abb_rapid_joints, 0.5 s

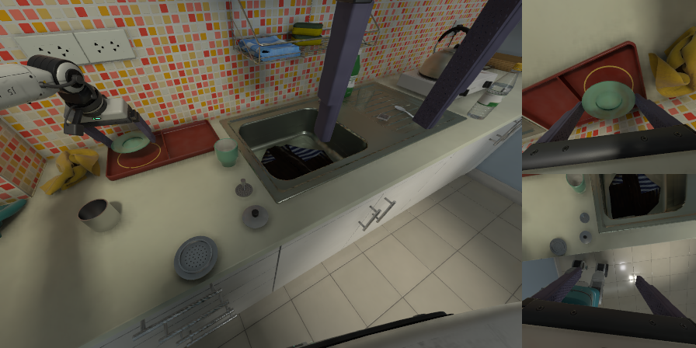R joints 154 43 -112 107 -40 102 -120, 318 -194 315, 0 0 -100, 0 -100 0, 128. L joints 102 27 -115 48 -78 59 -159, 729 298 69, 42 1 -91, -1 100 0, 119. Torso joints 362. Base. Head -12 46. Camera 149 -16 432, 68 -14 -72, -20 -98 0
T_ROB_R: MoveAbsJ [154.0,43.1,-111.6,106.8,-40.3,101.6,-120.0], vmax, fine, tool0;
T_ROB_R: g_MoveTo 128.0;
T_ROB_L: MoveAbsJ [101.7,27.4,-115.2,48.4,-77.9,58.8,-158.9], vmax, fine, tool0;
T_ROB_L: g_MoveTo 119.2;
Set_torso [361.6];
Set_base [0.0,0.0,0.0];
Set_head [-11.6,45.8];

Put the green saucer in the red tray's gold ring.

T_ROB_L: MoveAbsJ [98.2,25.9,-114.5,43.9,-77.5,57.1,-161.4], vmax, fine, tool0;
T_ROB_L: g_MoveTo 114.2;
Set_head [-11.7,45.7];
